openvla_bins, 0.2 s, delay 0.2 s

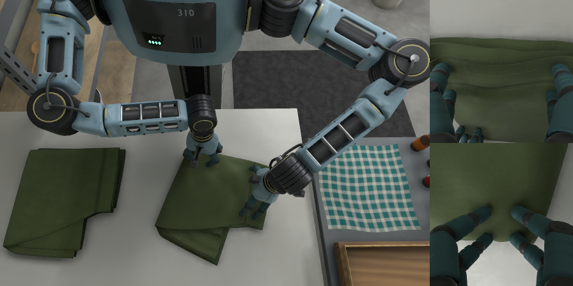R -35 41 817, -2 49 87, -97 -22 10, 22, tips 19 -19 131, 19 19 132, -19 18 131, -19 -19 132. L 109 138 777, -23 34 91, -25 89 -39, 112, tips 19 66 132, 19 -66 131, -19 -66 131, -19 66 131. Base. Camera 790, 0 -41 -91

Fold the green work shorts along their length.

128 129 129 128 128 128 51 128 128 128 128 128 128 128 130 128 128 128 128 128 128 128 128 128 128 255 128 128 128 128 127 128 128 128 128 128 128 128 128 128 128
